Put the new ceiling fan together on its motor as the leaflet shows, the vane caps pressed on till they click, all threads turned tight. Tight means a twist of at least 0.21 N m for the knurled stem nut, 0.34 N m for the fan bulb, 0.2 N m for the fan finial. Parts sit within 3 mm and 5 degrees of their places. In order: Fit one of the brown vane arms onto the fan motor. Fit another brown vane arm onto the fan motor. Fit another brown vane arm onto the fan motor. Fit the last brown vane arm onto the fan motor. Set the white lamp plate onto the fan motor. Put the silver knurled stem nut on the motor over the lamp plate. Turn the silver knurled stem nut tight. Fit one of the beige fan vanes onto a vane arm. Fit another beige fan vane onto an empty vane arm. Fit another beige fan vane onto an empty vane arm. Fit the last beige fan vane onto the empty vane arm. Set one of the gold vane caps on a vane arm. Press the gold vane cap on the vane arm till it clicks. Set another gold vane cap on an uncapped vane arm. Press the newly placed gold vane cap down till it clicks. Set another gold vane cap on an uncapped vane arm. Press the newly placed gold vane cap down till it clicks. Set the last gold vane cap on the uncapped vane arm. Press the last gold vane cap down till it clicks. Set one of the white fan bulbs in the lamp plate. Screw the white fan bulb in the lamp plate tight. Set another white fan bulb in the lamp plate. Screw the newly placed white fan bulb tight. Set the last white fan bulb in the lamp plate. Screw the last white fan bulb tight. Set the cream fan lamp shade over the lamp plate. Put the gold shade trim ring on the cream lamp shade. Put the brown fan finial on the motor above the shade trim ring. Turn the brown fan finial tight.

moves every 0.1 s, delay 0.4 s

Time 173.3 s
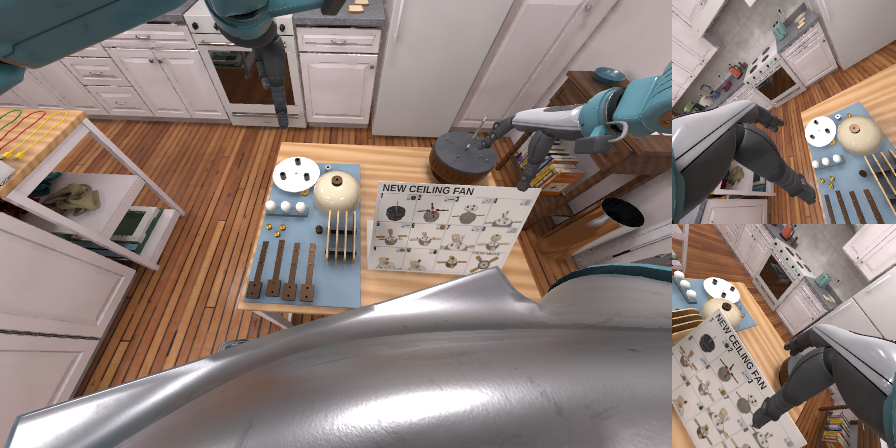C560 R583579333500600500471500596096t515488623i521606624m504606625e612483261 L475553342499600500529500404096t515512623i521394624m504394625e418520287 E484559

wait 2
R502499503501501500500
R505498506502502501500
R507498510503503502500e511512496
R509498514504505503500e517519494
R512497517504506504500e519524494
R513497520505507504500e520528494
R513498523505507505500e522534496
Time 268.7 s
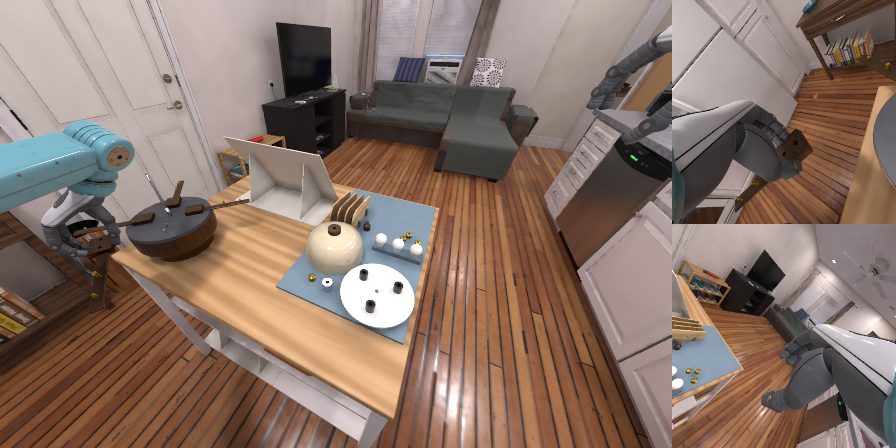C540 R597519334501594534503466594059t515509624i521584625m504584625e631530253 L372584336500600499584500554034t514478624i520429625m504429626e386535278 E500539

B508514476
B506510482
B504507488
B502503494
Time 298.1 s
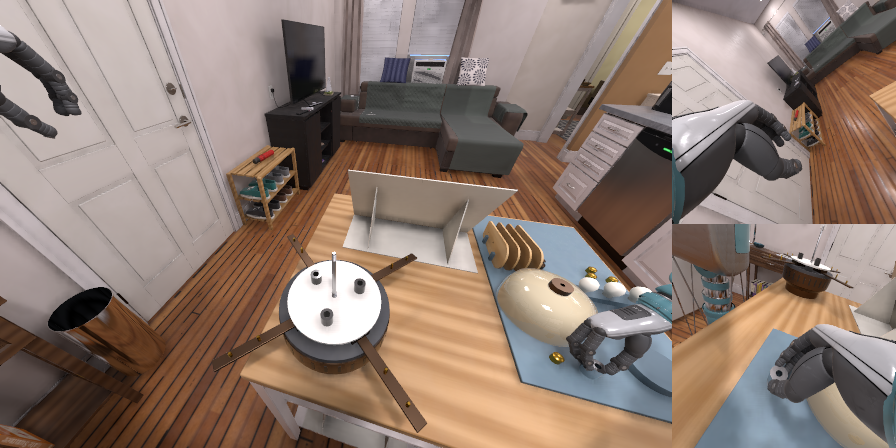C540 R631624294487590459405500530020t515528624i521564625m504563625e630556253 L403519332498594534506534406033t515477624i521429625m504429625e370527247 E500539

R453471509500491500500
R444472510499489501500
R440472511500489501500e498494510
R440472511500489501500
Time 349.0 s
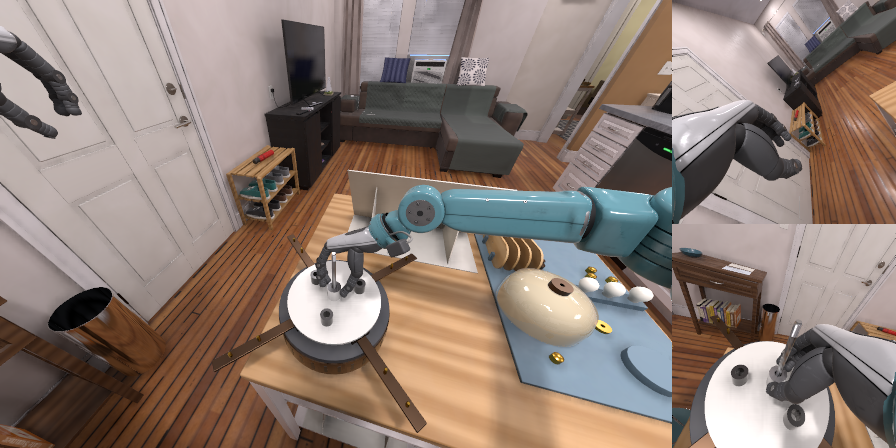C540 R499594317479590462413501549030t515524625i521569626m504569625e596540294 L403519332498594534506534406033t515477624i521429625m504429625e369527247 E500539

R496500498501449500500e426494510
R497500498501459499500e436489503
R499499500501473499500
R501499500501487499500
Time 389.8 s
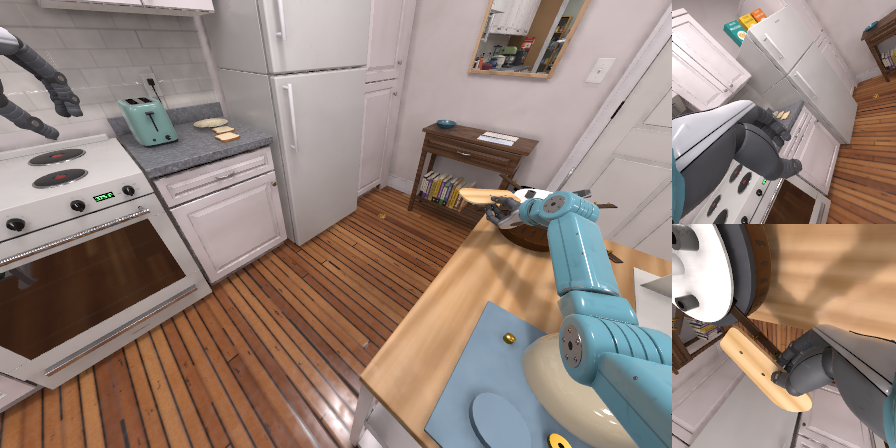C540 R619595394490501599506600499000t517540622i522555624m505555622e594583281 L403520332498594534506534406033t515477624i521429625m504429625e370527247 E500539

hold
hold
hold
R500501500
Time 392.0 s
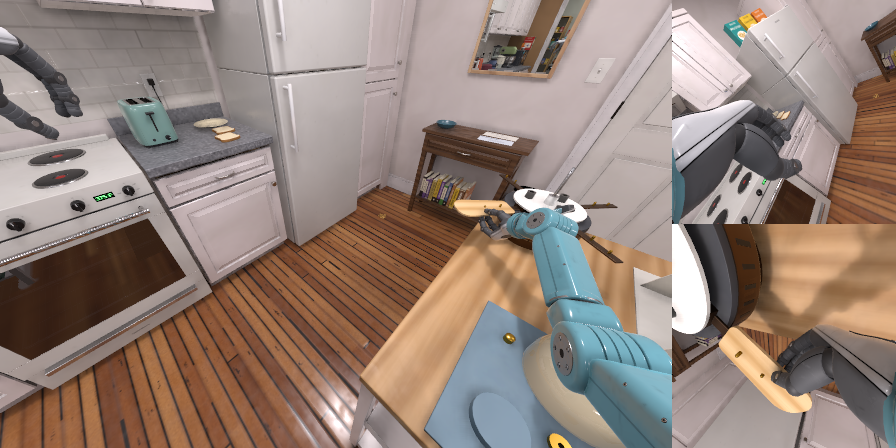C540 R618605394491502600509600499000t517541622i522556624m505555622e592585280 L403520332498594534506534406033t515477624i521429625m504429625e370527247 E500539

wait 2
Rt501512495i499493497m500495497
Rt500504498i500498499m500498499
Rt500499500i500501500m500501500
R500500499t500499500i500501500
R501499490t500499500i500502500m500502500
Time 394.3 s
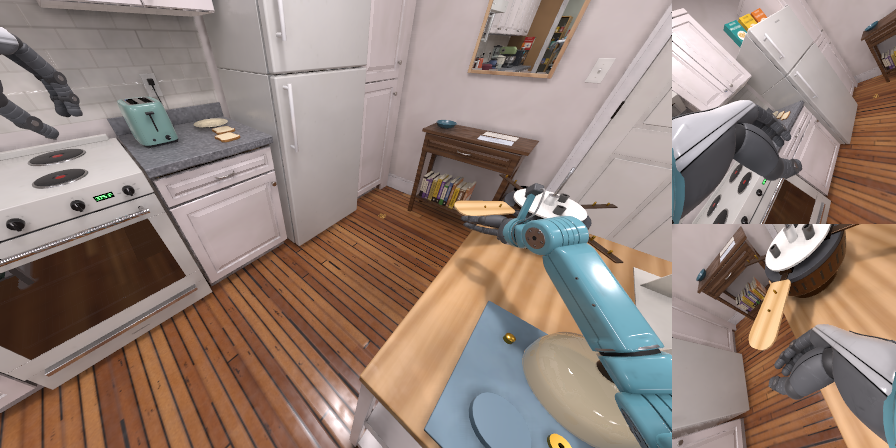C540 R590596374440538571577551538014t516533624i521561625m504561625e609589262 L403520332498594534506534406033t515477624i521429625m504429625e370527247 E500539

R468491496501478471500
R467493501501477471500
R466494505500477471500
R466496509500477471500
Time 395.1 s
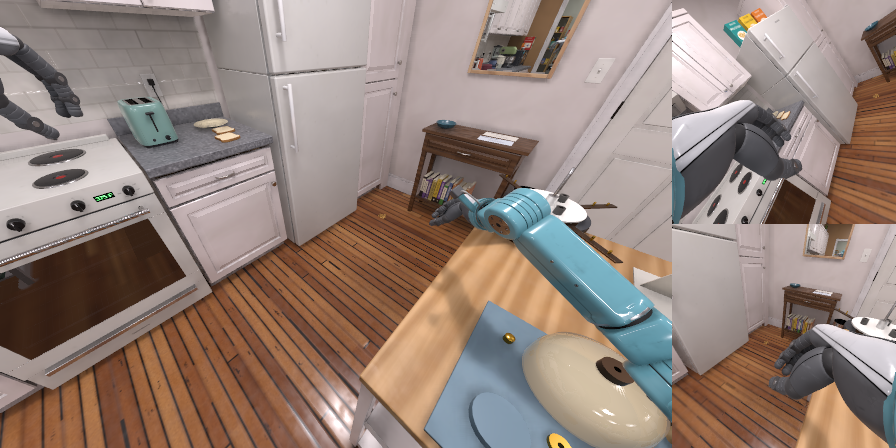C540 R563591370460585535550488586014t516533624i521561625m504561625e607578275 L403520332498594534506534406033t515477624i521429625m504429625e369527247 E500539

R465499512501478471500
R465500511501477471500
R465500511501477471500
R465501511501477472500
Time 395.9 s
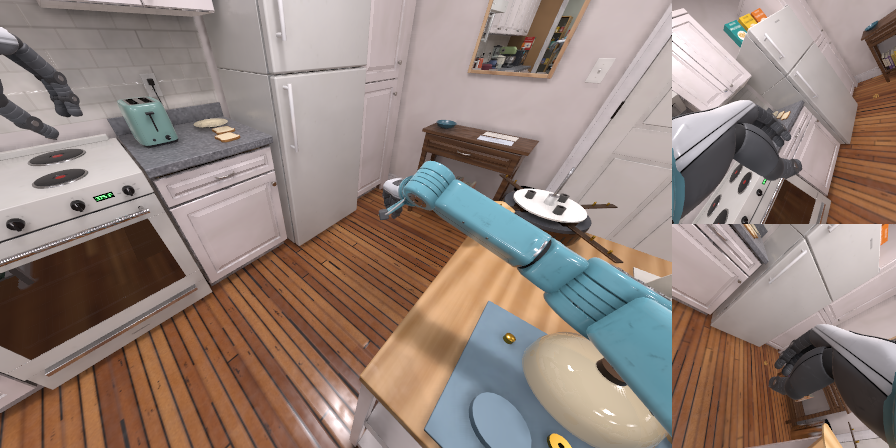C540 R535591379521593530467478592014t516533624i521561625m504561625e585565295 L403520332498594534506534406033t515477624i521429625m504429625e369527247 E500539

R485501504500489487500
R493500502
hold
R500500500500500500500
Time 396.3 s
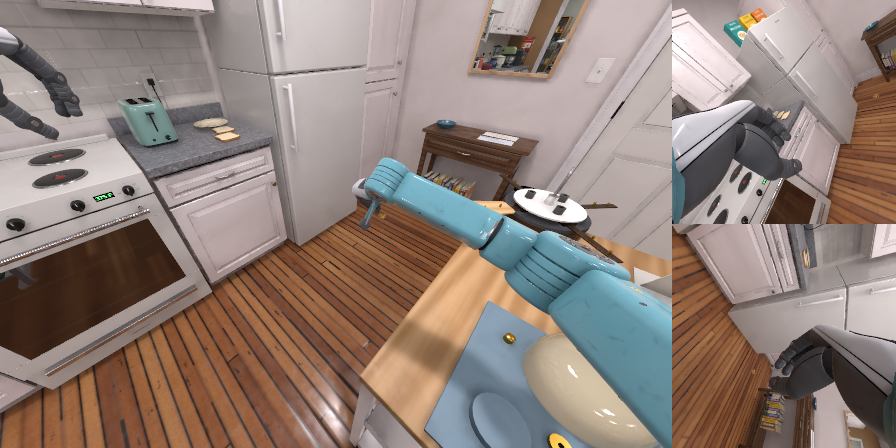C540 R523591384545580541436496577014t516533624i521561625m504561625e572559300 L403520332498594534506534406033t515477624i521429625m504429625e370527247 E500539

hold
hold
B497499502
B493497505
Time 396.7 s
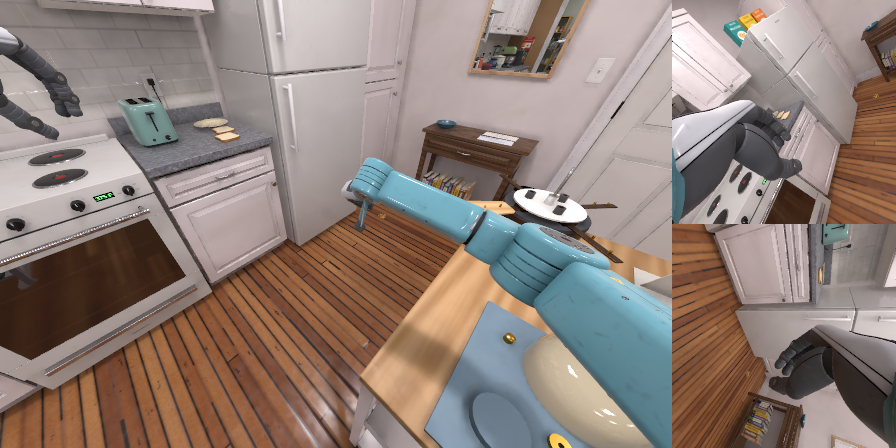C540 R521591385548576544431502572014t516533624i521561625m504561625e570558300 L403520332498594534506534406033t515477624i521429625m504429625e369527247 E500539

B488495508
B483493512
B479491515
B474489519
B470488522
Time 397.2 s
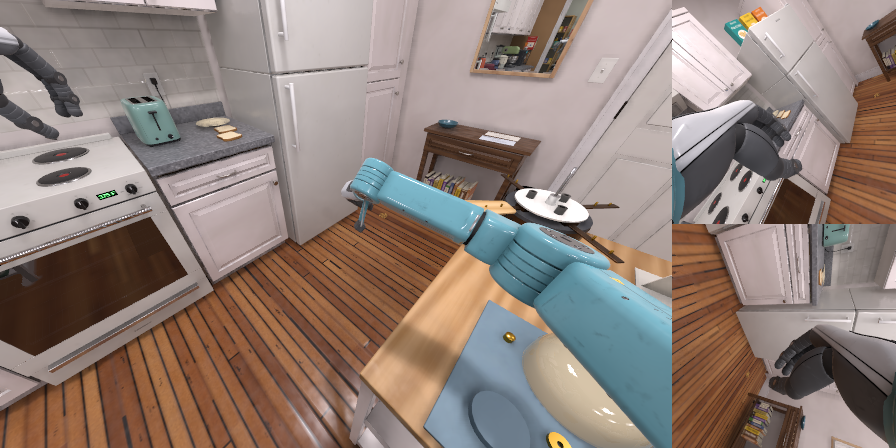C540 R521591385548576544431502572014t516533624i521561625m504561625e570558300 L403520332498594534506534406033t515477624i521429625m504429625e370527247 E500539

B466486525
B462484527
B458482530
B454480533
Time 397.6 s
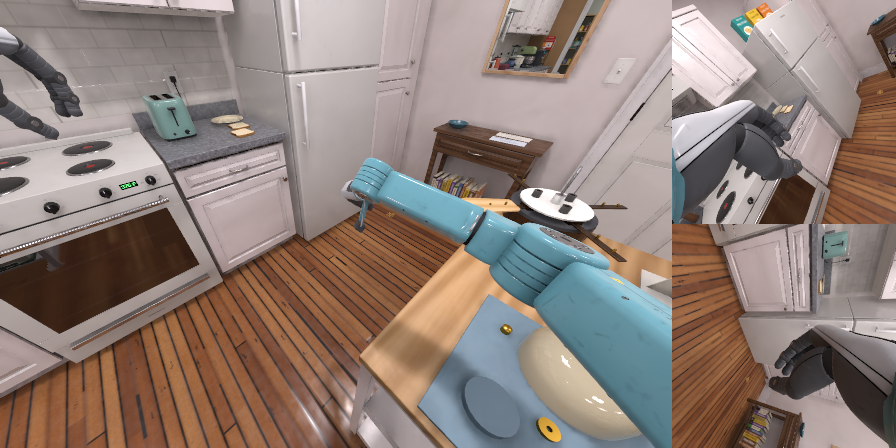C540 R521591385548576544431502572014t516533624i521561625m504561625e569558300 L403520332498594534506534406033t515477624i521429625m504429625e369527247 E500539

B450478536
B448477538
B445476540
B442475542
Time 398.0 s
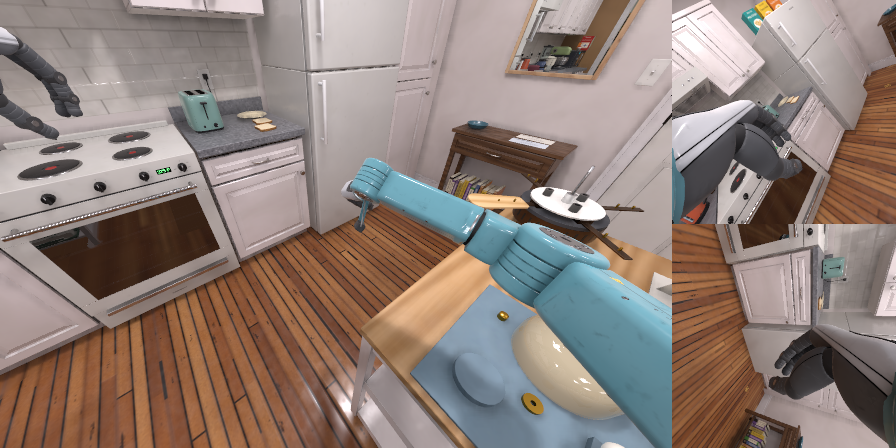C540 R521591385548576544431502572014t516533624i521561625m504561625e570558300 L403520332498594534506534406033t515477624i521429625m504429625e370527247 E500539

B440474544
B439473545
B437472546
B435471547
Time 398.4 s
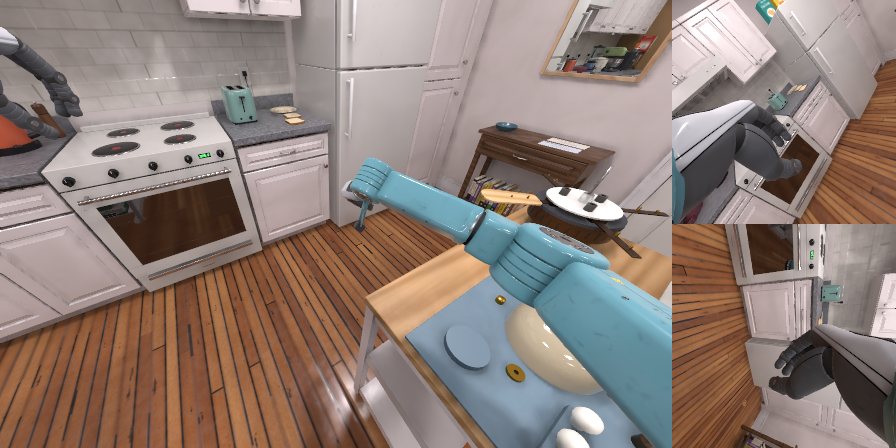C540 R521591385548576544431502572014t516533624i521561625m504561625e570558300 L403520332498594534506534406033t515477624i521429625m504429625e370527247 E500539

B434470548
B434470548
B434470548
B434470549
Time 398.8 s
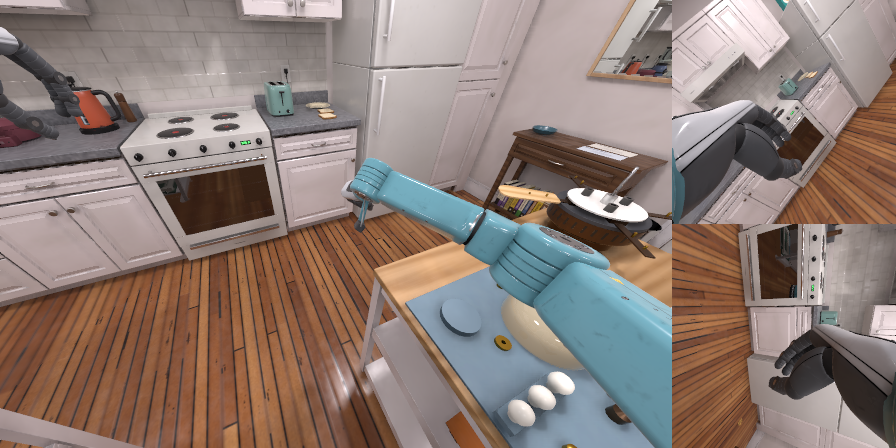C540 R521591385548576544431502572014t516533624i521561625m504561625e570558300 L403520332498594534506534406033t515477624i521429625m504429625e370527247 E500539

B434471549
B434471548
B435471547
B437472546
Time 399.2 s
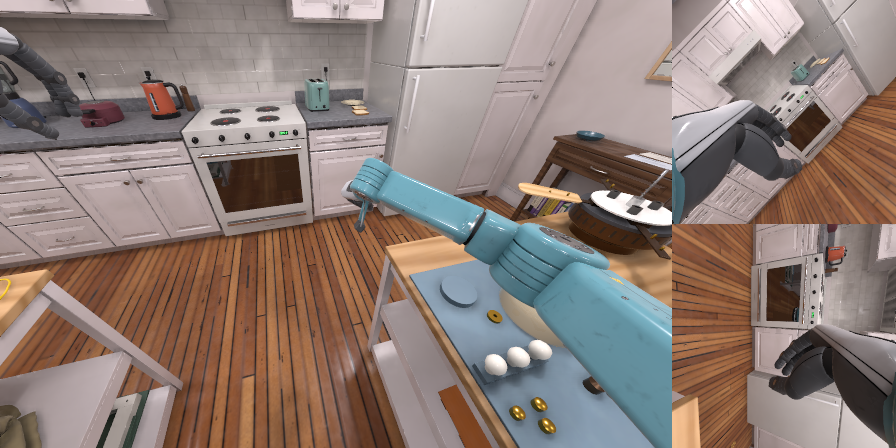C540 R521591385548576544431502572014t516533624i521561625m504561625e570558300 L403520332498594534506534406033t515477624i521429625m504429625e370527247 E500539

B439473544
B441474543
B444475541
B446476539
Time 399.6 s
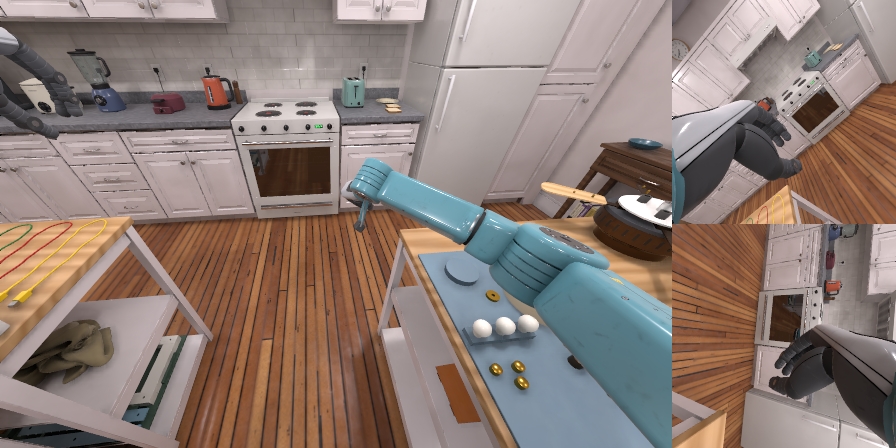C540 R521591385548576544431502572014t516533624i521561625m504561625e569558301 L403520332498594534506534406033t515477624i521429625m504429625e369527247 E500539

B449478537
B452479535
B455481533
B459483530
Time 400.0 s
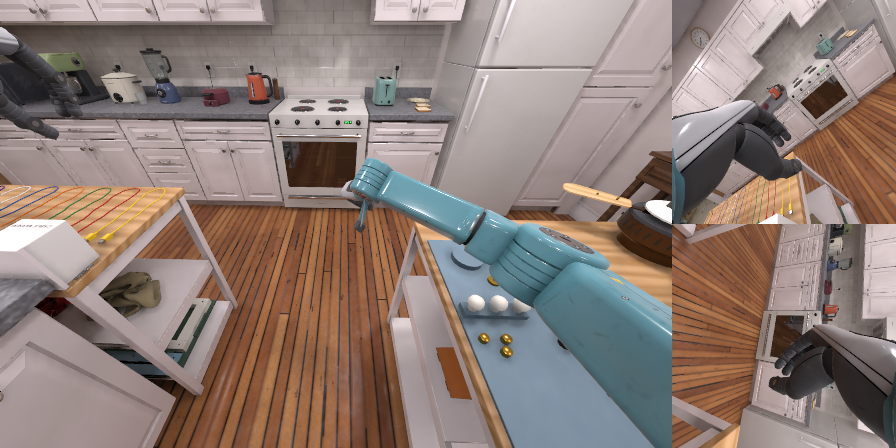C540 R521591385548576544431502572014t516533624i521561625m504561625e570558300 L403520332498594534506534406033t515477624i521429625m504429625e370527247 E500539

B463484527
B467486524
B471488521
B475490518
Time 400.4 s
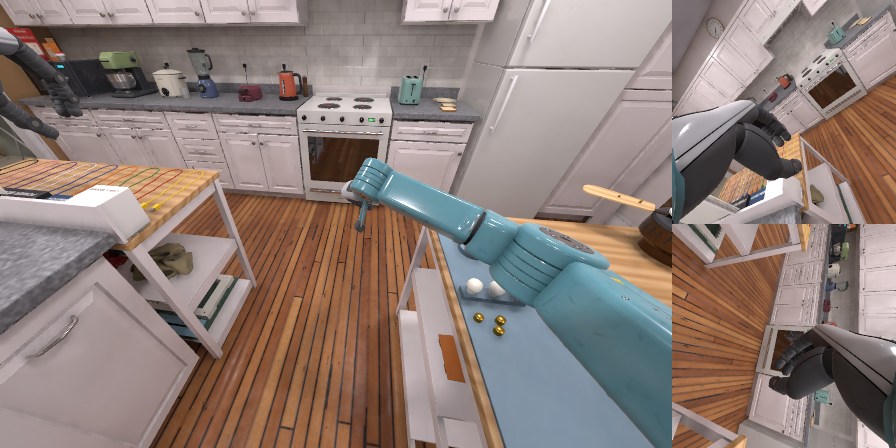C540 R521591385548576544431502572014t516533624i521561625m504561625e569558301 L403520332498594534506534406033t515477624i521429625m504429625e369527247 E500539

B480492514
B485494511
B490496508
B494498504
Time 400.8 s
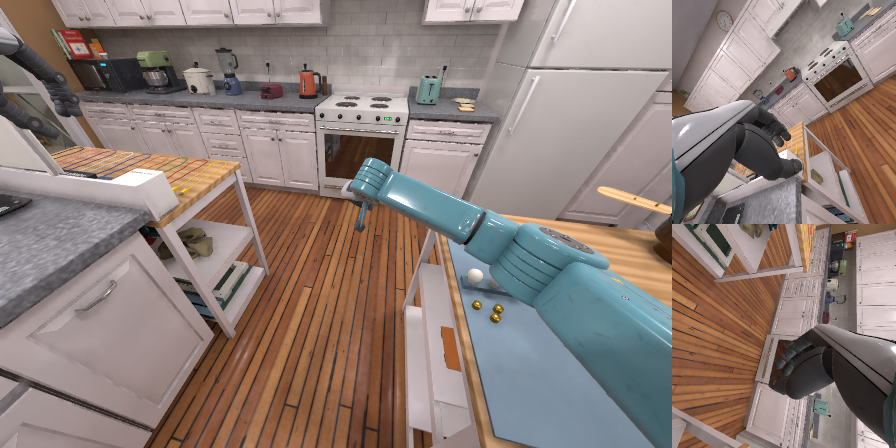C540 R521591385548576544431502572014t516533624i521561625m504561625e570558301 L403520332498594534506534406033t515477624i521429625m504429625e369527247 E500539

hold
hold
hold
hold
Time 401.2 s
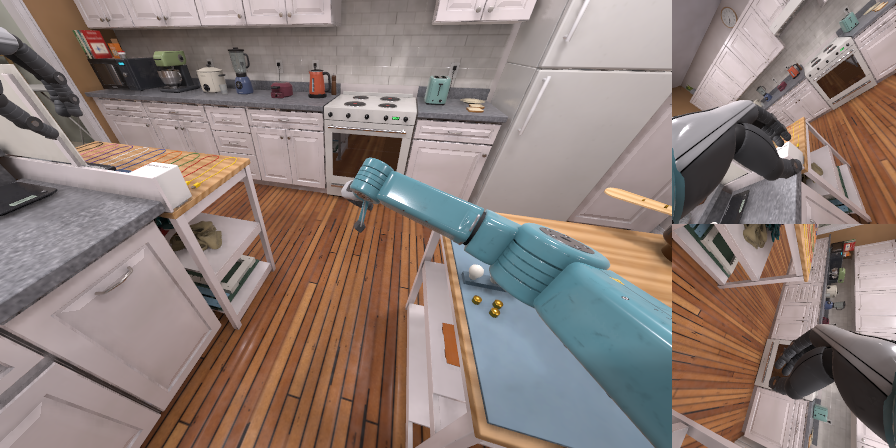C540 R521591385548576544431502572014t516533624i521561625m504561625e570558301 L403520332498594534506534406033t515477624i521429625m504429625e369527247 E500539

hold
hold
B498496501
B495492503
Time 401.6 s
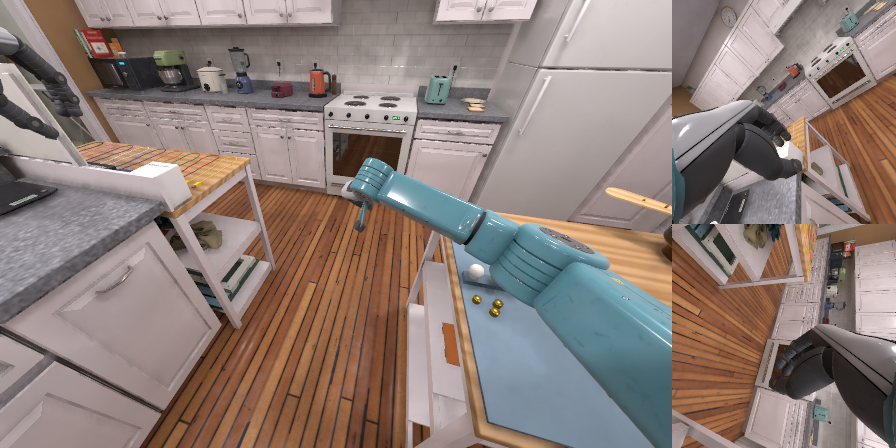C540 R521591385548576544431502572014t516533624i521561625m504561625e570558300 L403520332498594534506534406033t515477624i521429625m504429625e370527247 E500539

B492487505
B490483507
B488479508
B485475509
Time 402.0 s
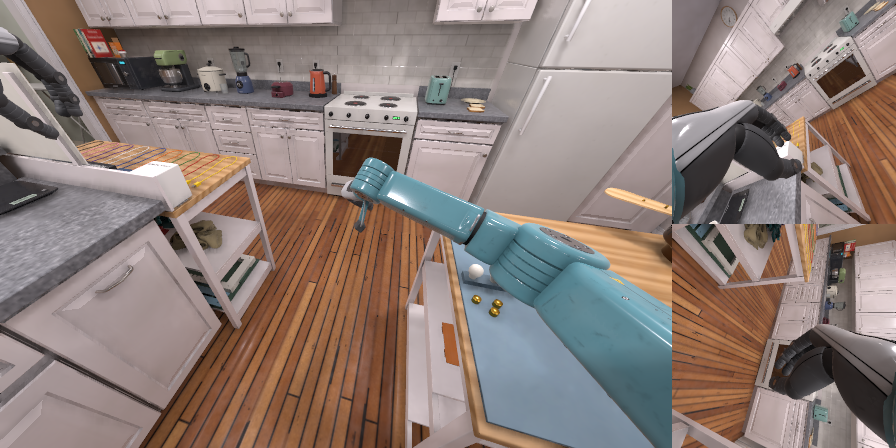C540 R521591385548576544431502572014t516533624i521561625m504561625e570558300 L403520332498594534506534406033t515477624i521429625m504429625e370527247 E500539

B482471511
B480467513
B479463514
B477459515
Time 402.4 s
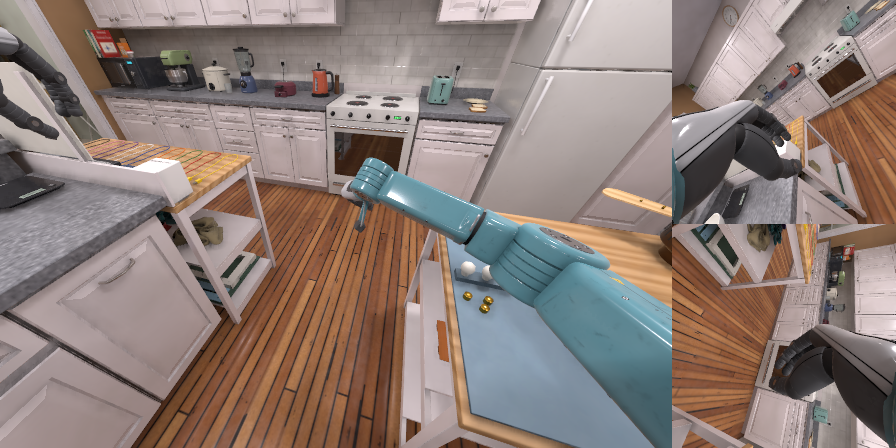C540 R521591385548576544431502572014t516533624i521561625m504561625e570558300 L403520332498594534506534406033t515477624i521429625m504429625e370527247 E500539

B475456516
B473453518
B471451519
B469448520
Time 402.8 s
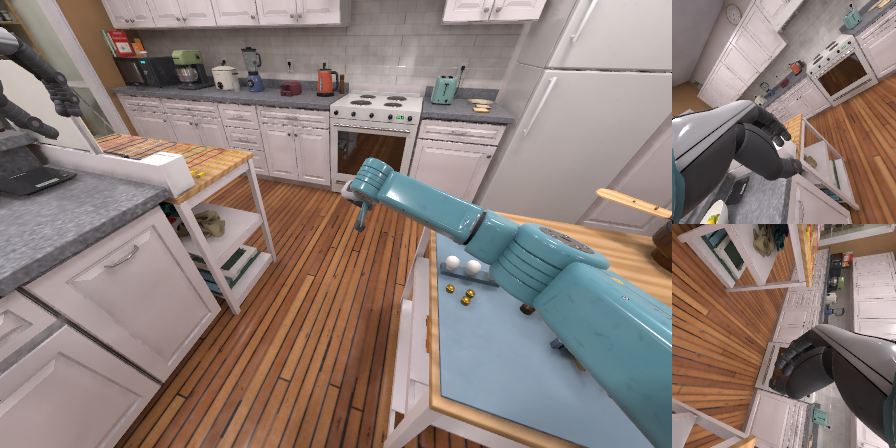C540 R521591385548576544431502572014t516533624i521561625m504561625e570558300 L403520332498594534506534406033t515477624i521429625m504429625e370527247 E500539

B468445520
B467443521
B467442522
B466440523
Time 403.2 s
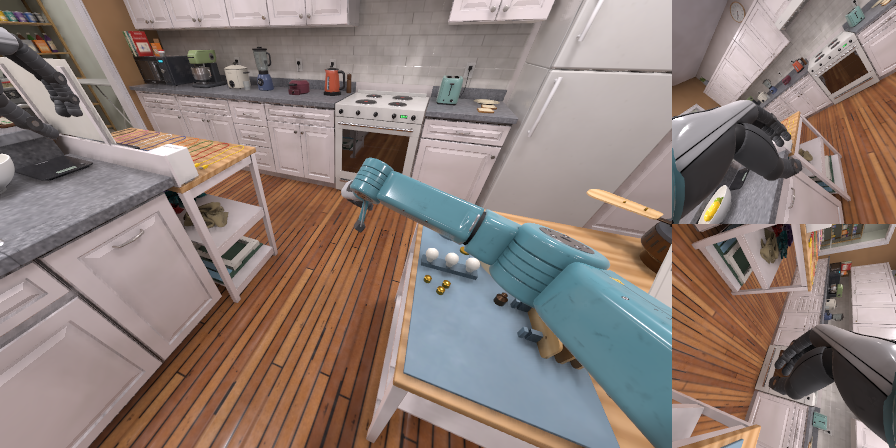C540 R521591385548576544431502572014t516533624i521561625m504561625e567558302 L403520332498594534506534406033t515477624i521429625m504429625e367527250 E500539

B465439523
B464438523
B464437524
B464436524
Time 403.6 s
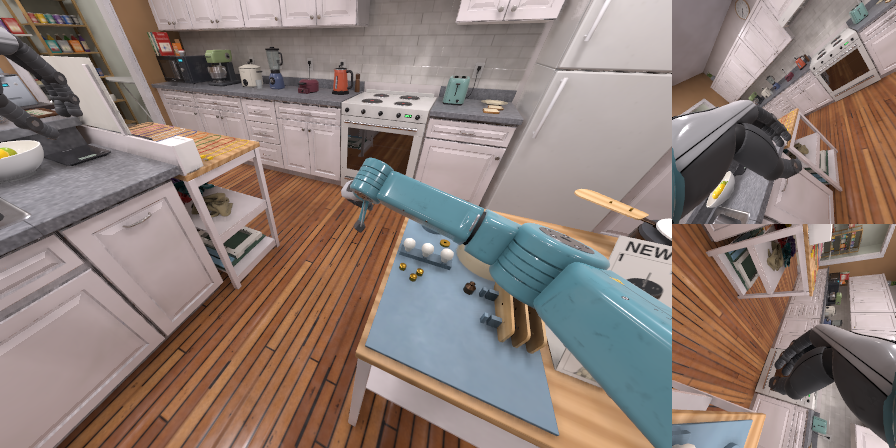C540 R521591385548576544431502572014t516533624i521561625m504561625e570558300 L403520332498594534506534406033t515477624i521429625m504429625e370527247 E500539

B464437524
B464437524
B464438523
B464439523
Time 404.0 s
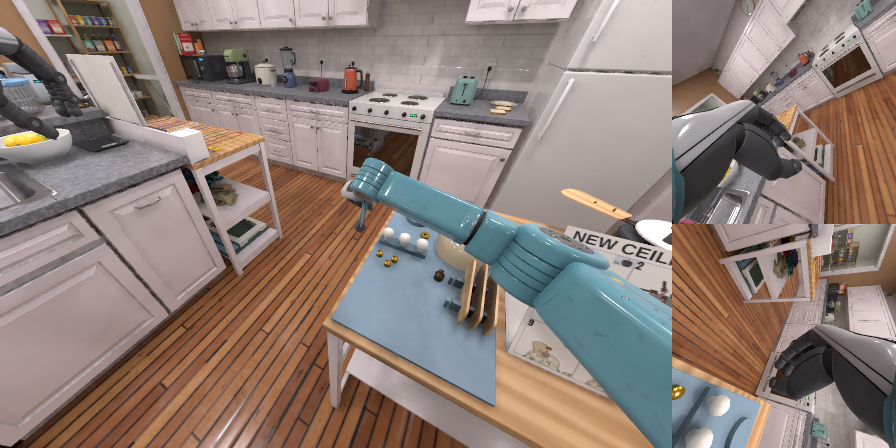C540 R521591385548576544431502572014t516533624i521561625m504561625e570558300 L403520332498594534506534406033t515477624i521429625m504429625e370527247 E500539

B465440523
B467442522
B468444521
B469446520
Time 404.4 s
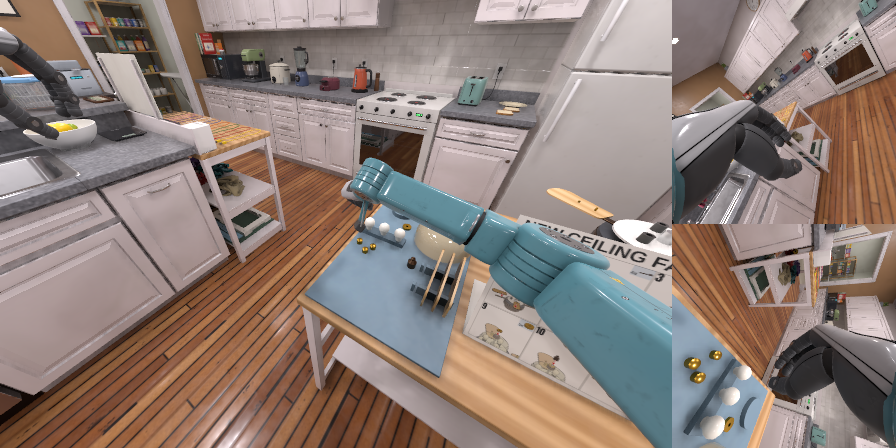C540 R521591385548576544431502572014t516533624i521561625m504561625e569558300 L403520332498594534506534406033t515477624i521429625m504429625e369527247 E500539

B470448520
B471451519
B473454517
B475457516
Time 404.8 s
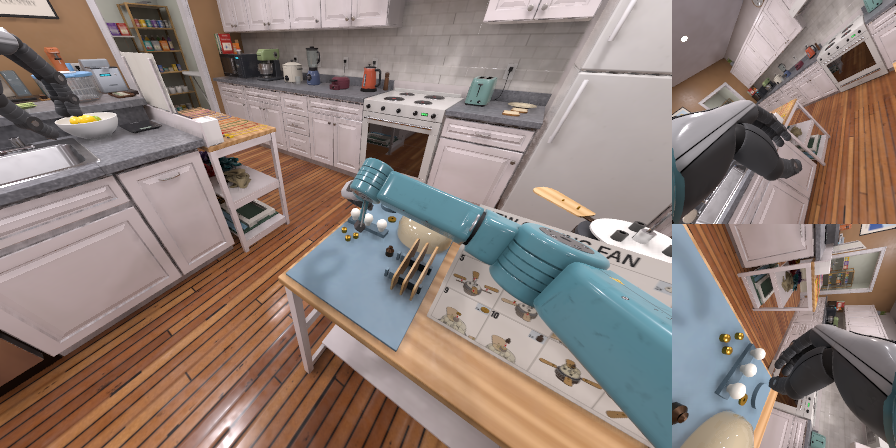C540 R521591385548576544431502572014t516533624i521561625m504561625e569558300 L403520332498594534506534406033t515477624i521429625m504429625e369527247 E500539

B477460515
B479464514
B481468512
B483471511
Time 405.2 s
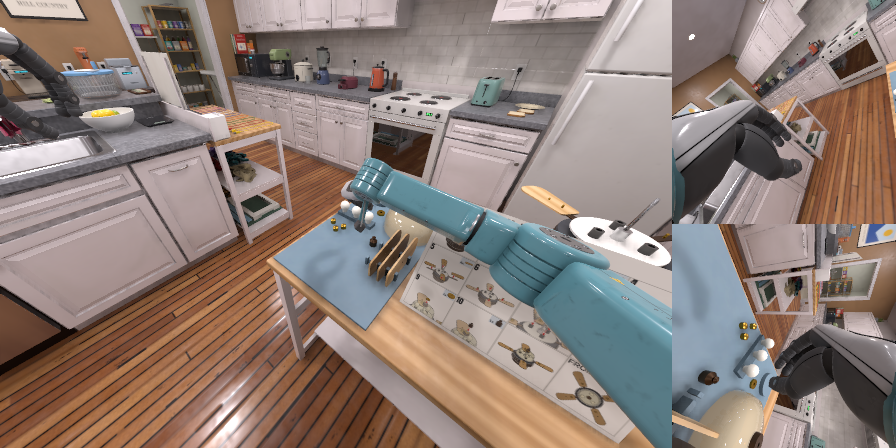C540 R521591385548576544431502572014t516533624i521561625m504561625e569558300 L403520332498594534506534406033t515477624i521429625m504429625e369527247 E500539

B485475509
B488480508
B491484506
B493488504
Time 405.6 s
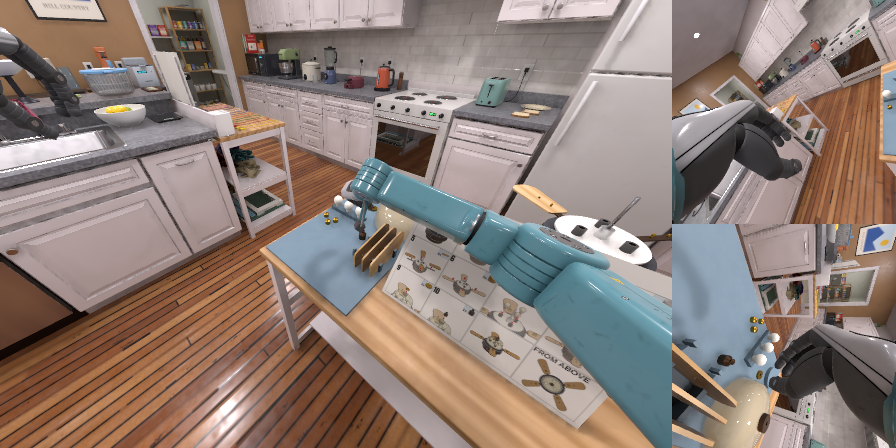C540 R521591385548576544431502572014t516533624i521561625m504561625e570558300 L403520332498594534506534406033t515477624i521429625m504429625e369527247 E500539

B495493503
hold
hold
hold
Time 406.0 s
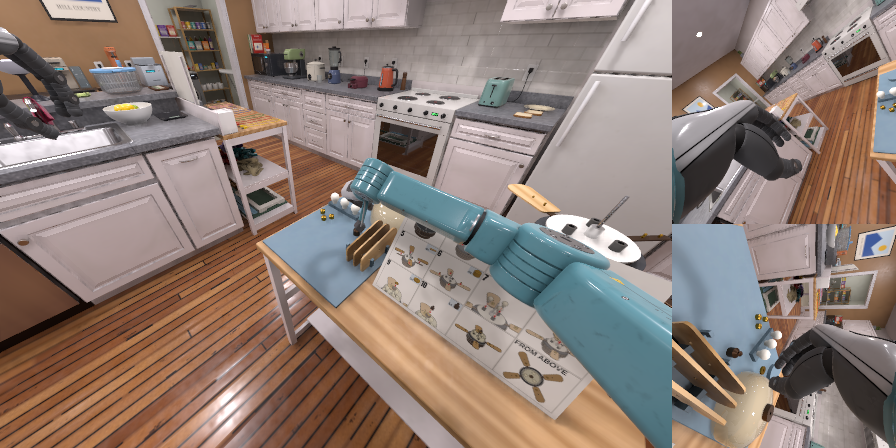C540 R521591385548576544431502572014t516533624i521561625m504561625e569558300 L403520332498594534506534406033t515477624i521429625m504429625e369527247 E500539

hold
hold
hold
hold
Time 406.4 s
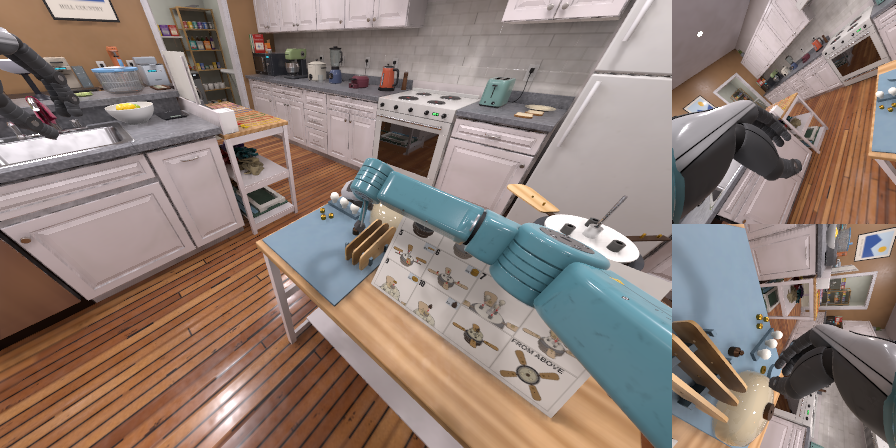C540 R521591385548576544431502572014t516533624i521561625m504561625e570558300 L403520332498594534506534406033t515477624i521429625m504429625e370527247 E500539

hold
R504511499
R506523498
R506530498
R503527499
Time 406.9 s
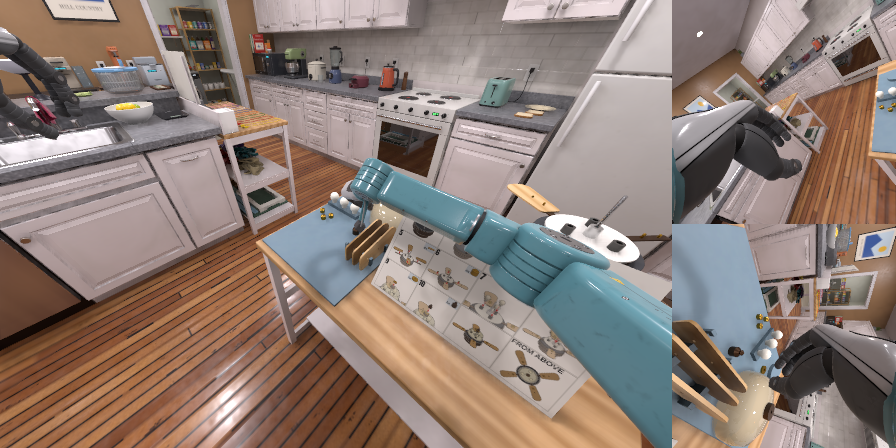C540 R521591385548576544431502572014t516533624i521561625m504561625e570558300 L403520332498594534506534406033t515477624i521429625m504429625e369527247 E500539

R502517499
R500506500
hold
R500500500
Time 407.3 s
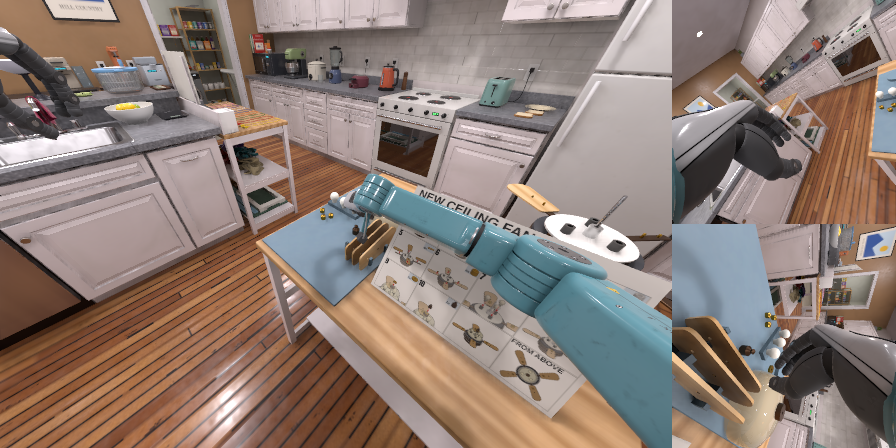C540 R523602384548576544431502572014t516533624i521561625m504561625e571564299 L403520332498594534506534406033t515477624i521429625m504429625e369527247 E500539

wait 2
R500507500499500500500
R499514500
R498521500499499500500
R499524500499499500500
